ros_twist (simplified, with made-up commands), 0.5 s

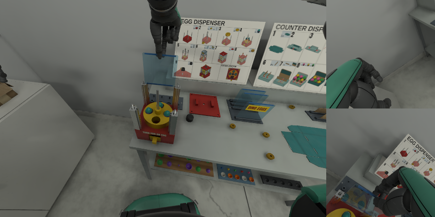R 520 -43 1128, -1 1 -100, 97 -26 -1, 0, tips 16 40 124, 25 52 126, 6 52 125, -10 43 56, -22 42 51. L 454 439 1088, 0 0 -100, -97 25 0, 24, tips 15 -20 124, 15 -74 125, 6 -44 74, -10 -40 66, -22 -39 60. Base. Head -6 41. Camera 137 -9 1294, 66 -8 -75, -11 -99 1

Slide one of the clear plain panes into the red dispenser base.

right_twist: {linear: {x: 0.021, y: -0.006, z: -0.009}, angular: {x: -0.03, y: 0.01, z: -0.06}}
right_gripper: {position: 0.000}
right_thumb: {thumb_x: 0.000, thumb_y: 0.000, thumb_z: 0.000}
right_index: {index_x: 0.000, index_y: 0.000, index_z: 0.000}
right_middle: {middle_x: 0.000, middle_y: 0.000, middle_z: 0.000}
right_ring: {ring_x: 0.000, ring_y: 0.000, ring_z: 0.000}
right_little: {little_x: 0.000, little_y: 0.000, little_z: 0.000}
left_twist: {linear: {x: 0.000, y: 0.000, z: 0.000}, angular: {x: 0.00, y: 0.00, z: 0.00}}
left_gripper: {position: 0.024}
left_thumb: {thumb_x: 0.000, thumb_y: 0.000, thumb_z: 0.000}
left_index: {index_x: 0.000, index_y: 0.000, index_z: 0.000}
left_middle: {middle_x: 0.000, middle_y: 0.000, middle_z: 0.000}
left_ring: {ring_x: 0.000, ring_y: 0.000, ring_z: 0.000}
left_little: {little_x: 0.000, little_y: 0.000, little_z: 0.000}
cmd_vel: {linear: {x: 0.000, y: 0.000}, angular: {z: 0.000}}
head: {pan: 0.00, tilt: 0.00}
